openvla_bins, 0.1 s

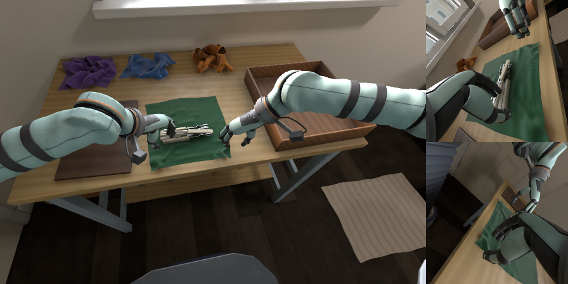R 62 4 514, -8 54 84, -99 2 -11, 30, tips 12 18 105, 17 60 105, 4 61 105. L -132 -5 509, -3 52 85, -59 68 -44, 35, tips 13 -16 104, 18 -63 105, 4 -65 105. Base. Camera 488, 5 -54 -84

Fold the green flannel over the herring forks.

126 129 128 128 127 126 95 128 128 128 128 128 128 128 128 128 127 130 127 128 134 138 98 128 126 128 128 129 128 128 127 128 128 128 128
